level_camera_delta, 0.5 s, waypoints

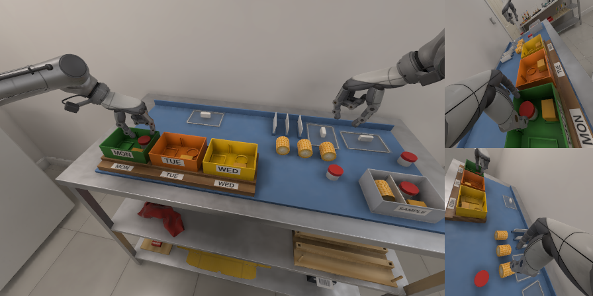R 335 286 437, 0 100 0, -63 0 78, 17, tips 15 27 134, 16 74 135, 7 47 80, -11 43 71. L -267 390 505, 8 100 2, -97 8 -22, 29, tips 14 -20 134, 16 -83 135, 7 -48 70, -11 -46 62. Base. Head 0 42. Camera 487, 0 67 74, 100 0 0

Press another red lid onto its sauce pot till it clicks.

R508591463500469500489t501507500i500492500m499500500r501500500 L484438483499475502499t500500500i500501500m500501509r500503509 B500500500
